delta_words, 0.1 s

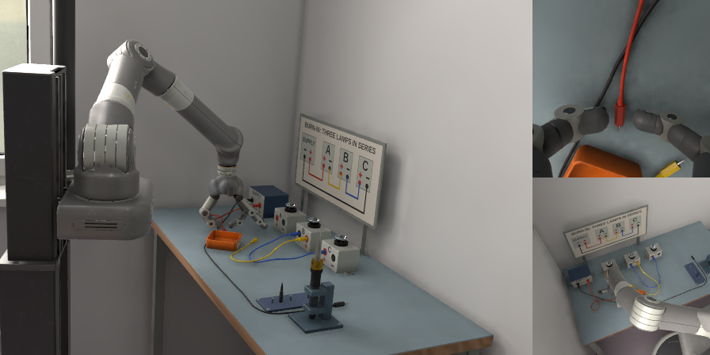R -86 668 1960, 2 100 0, 96 -2 26, 23, tips 0 -24 158, 30 124 157, 0 22 160, -30 123 159. Camera 1487, 2 24 97, 100 -7 0

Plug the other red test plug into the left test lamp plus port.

R down 11 tipaway 0 close 1t500500500i500500500m500500500r500502498
